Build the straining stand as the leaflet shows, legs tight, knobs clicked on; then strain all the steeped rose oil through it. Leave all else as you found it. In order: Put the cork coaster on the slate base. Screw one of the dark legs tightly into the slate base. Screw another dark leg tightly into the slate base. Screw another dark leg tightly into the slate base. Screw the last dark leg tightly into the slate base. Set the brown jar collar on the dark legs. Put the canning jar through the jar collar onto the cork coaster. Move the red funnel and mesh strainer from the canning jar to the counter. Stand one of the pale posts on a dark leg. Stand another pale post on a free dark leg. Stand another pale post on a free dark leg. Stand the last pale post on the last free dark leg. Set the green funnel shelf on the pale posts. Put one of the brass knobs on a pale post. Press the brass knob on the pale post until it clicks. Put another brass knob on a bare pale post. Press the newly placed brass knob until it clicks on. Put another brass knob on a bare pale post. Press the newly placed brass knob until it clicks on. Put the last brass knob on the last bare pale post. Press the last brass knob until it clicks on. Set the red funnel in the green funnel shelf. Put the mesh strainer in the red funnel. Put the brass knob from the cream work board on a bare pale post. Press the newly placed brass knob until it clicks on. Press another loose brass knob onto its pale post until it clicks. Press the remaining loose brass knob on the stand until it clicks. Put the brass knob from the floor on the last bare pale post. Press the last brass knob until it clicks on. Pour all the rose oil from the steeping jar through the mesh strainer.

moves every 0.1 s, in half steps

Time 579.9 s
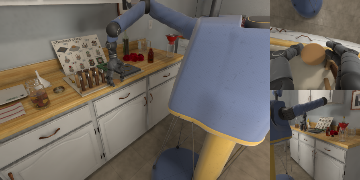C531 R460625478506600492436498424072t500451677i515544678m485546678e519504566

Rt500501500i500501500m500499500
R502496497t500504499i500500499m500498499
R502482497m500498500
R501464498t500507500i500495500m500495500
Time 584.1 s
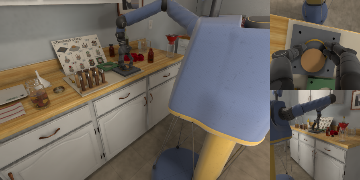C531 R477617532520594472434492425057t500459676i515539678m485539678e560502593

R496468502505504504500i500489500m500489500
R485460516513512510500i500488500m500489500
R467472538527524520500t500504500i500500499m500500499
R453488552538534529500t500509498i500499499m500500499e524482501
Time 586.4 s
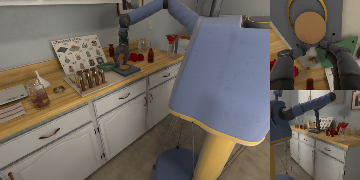C531 R461617550484598515408491462029t500474676i515525678m485526678e562497592

R523498470t500499501
R519498472
R514498478
R510498483t500498501e501498498
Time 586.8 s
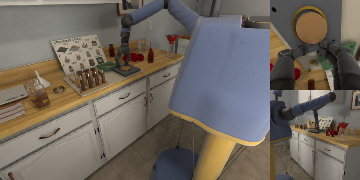C531 R465617545484598515408491462029t500474676i515525678m485526678e562497592

hold
Rt500497501
R500488497
R497478500t500497501
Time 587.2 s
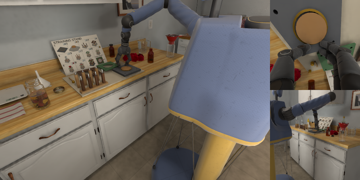C531 R466617545484598515408491462030t500473677i515525678m485526678e563496591

R496470502t500499500
R496472502t500501500
R497482500
hold
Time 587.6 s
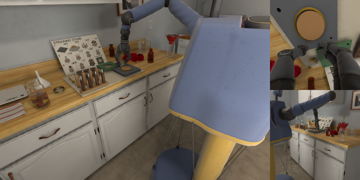C531 R465612545484598514408490462030t500472677i515525678m485526678e564494591

hold
hold
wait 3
R497498490500482500500
R492500481500460500500e510506507
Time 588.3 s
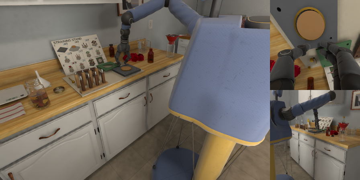C531 R465612545483598514410491458030t500473677i515525678m485526678e564494591

R489502472500438500500e511508508
R485502466502426501500e512512511
R484504465500424503500e512516511
R484504468499428502500e510514510
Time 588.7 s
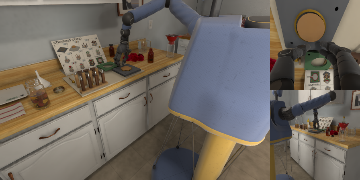C531 R462613539479598505440491421030t500473677i515525678m485526678e566495592

R486504472499438502500
R490502477499450502500
R494512485500470500500
R499518492500486500500
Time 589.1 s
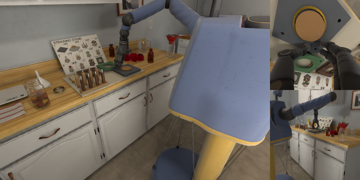C531 R459615535478598497472491405030t500473677i515525678m485526678e566497593

R504514495
R507502498
R510498497500500500500
R510498497
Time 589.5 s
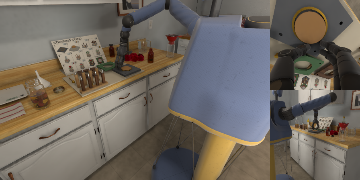C531 R460617534478598496474490404030t500473677i515525678m485526678e566498594

R507498498
R507498498
hold
R502496497t500499500
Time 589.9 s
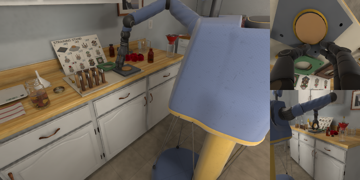C531 R461617534478597496474490404030t500473677i515525678m485526678e567499594

R500486497
R497476498e505488496
R495470496
R495474496
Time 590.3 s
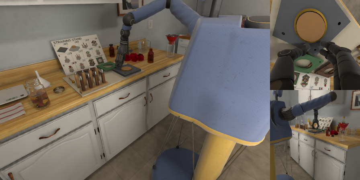C531 R461613534478598496474490404030t500472677i515525678m485526678e568496593

R495484496
Rt500501500
R500496497
hold
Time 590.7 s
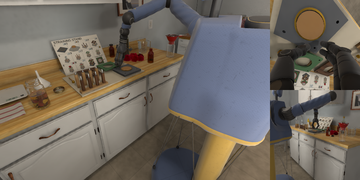C531 R460612534478598496474490404030t500473677i515525678m485526678e567495593

hold
hold
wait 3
R491482486501482498500t500497500i500503500m500503500
R479464472501462496500
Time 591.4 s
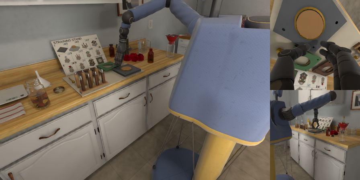C531 R460611534479598495478491403030t500473677i515525678m485526678e567495592

R467450450500442493500t500497500i500503500e460466467
R458444433502428491500m500501500e442454451
R451442418503418492500e425448436
R451446408505414494500e415446423
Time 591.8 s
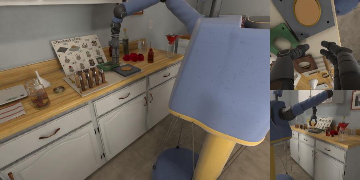C531 R452600521488599488526492404036t500470677i515528678m485529678e555485582

R453452402506414495500e411446413
R455456396508414493500e409446399
R457464395508414496500e410448390
R458472396510416497500e418450386
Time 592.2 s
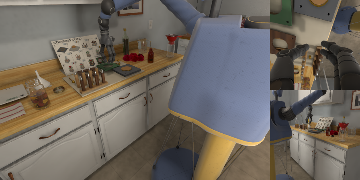C531 R442591498501600491582494443036t500470677i515528678m485529678e537473561

R465482404508422499500e429458391
R471492413507430500500
R477498428506440502500
R483504442504452501500
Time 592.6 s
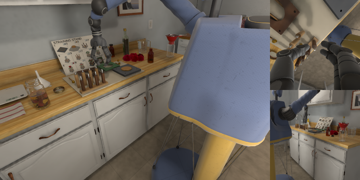C531 R436590481504600498599495487036t500470677i515528678m485529678e524465540

R490508457504464501500
R493508470503476502500
R499504482502488501500
hold
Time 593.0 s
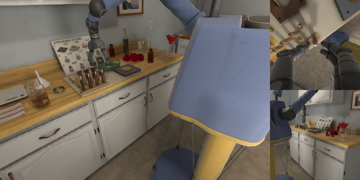C531 R435592476504600500600496502036t500470677i515528678m485529678e520464532

hold
R500498497
hold
hold
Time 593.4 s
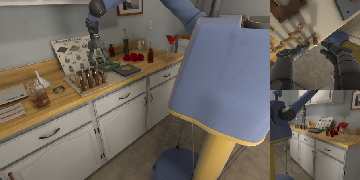C531 R434592476504600500600496502036t500470677i515528678m485529678e520464532

hold
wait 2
R502522497t500506500i500494500m500495500
R502548497e480526507
R501562498e476534509
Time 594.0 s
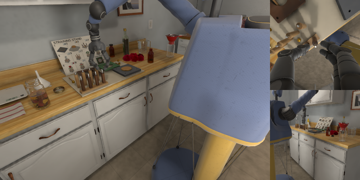C531 R435596476504600500600496502029t500474677i515525678m485526678e519466533

R500558497t500506500i500494500m500495500e476534509
R501546496t500506500i500494500m500495500e478530509
R502532497i500494500m500495500e485522506
R502516497t500506500i500494500m500495500
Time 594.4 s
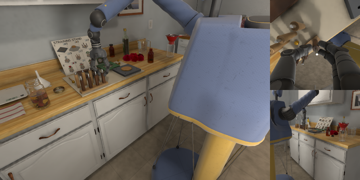C531 R435606476504600500600496502018t500480677i515519678m485521678e515471534

Rt500501500i500498500m500501500
Rt500507497i500495498m500495498
Rt500514493i500490495m500489496
Rt500517492i500487494m500487495
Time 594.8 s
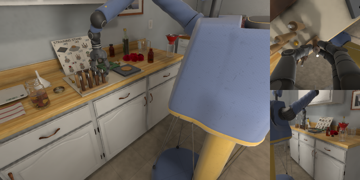C531 R435608476504600500600496502013t500482676i515517678m485520678e514472534

Ri500488495
R500494497i500488495m500486495
R501480496t500516493
R503462500500496500500i500487495
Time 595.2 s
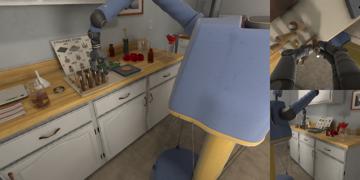C531 R435606476504600500600496502012t500483676i515516678m485519678e515471534

R509450512500484500500m500486495
R520448530500466500500t500517493m500485495
R535456559500446500500
R549468587499430502500i500486495e571452529
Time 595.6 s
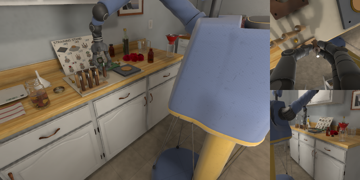C531 R439597483504600501597496525012t500483676i515516678m485519678e524463536

R557482603500422500500e578454533
R561488609500420500500e576462535
R559496607500422500500e572470537
R561500609500422500500e572474537
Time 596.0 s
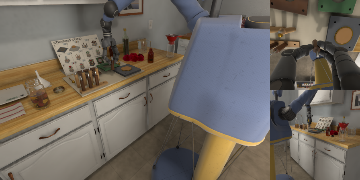C531 R451594506502600502569497573012t500483676i515516678m485519678e541454544

R561502609500424500500e570478533
R561500609502426501500e571488539
R561502606502430501500e570518573
R560504603503432500500e569544597
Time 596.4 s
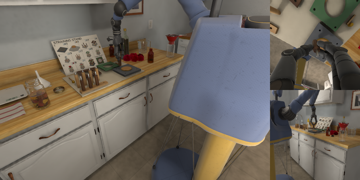C531 R463595529500600503522497598012t500483676i515516678m485519678e557452554

R555504599501438498500e569560602
R549504592501444498500e567568598
R542504577501452498500e560572590
R536502562503460500500e549570577
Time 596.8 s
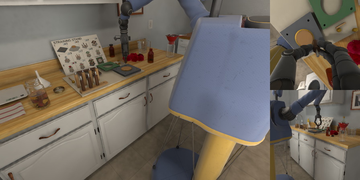C531 R473597549499600502481498598012t500483676i515516678m485519678e572465575

R527500543503472500500e537558558
R518500529503482500500e524536535
R508498513501490498500
hold
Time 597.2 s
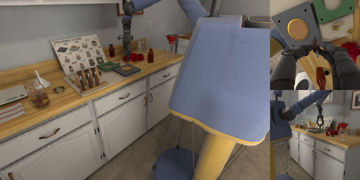C531 R477597557499600503467497594012t500483676i515516678m485519678e578473583

R500498497
hold
hold
hold
